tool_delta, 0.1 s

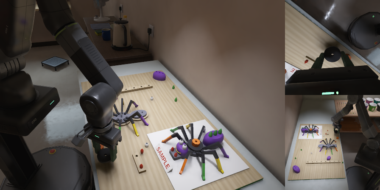R -113 529 404, 0 100 0, -88 0 47, 56. Base. Camera 1399, 1 57 82, 100 -2 0

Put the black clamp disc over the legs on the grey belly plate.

R463513470500500484490 B500500500
